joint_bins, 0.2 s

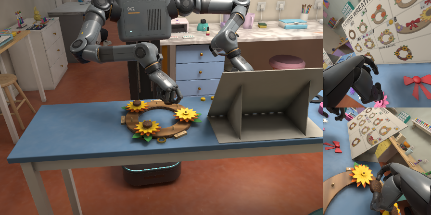R joints 52 30 -54 94 45 -64 24, 625 30 95, 1 -1 -100, 76 65 0, 19, tips 17 22 108, 26 69 109, 6 45 63, -13 42 57. L joints 22 90 -46 125 36 -68 94, 524 378 87, 0 0 -100, -82 -58 0, 12, tips 17 -26 107, 26 -66 109, 6 -43 75, -13 -41 67. Torso joints 611. Base. Camera 1541 -133 603, -86 13 -49, 16 99 -2

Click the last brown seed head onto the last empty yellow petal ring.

139 106 122 107 122 129 134 9 128 128 128 128 128 128 128 128 128 128 128 128 128 128 128 128 128 128 128 33 128 128 128 128 128 128 128 128 128 128 128 128 128 128 128 128
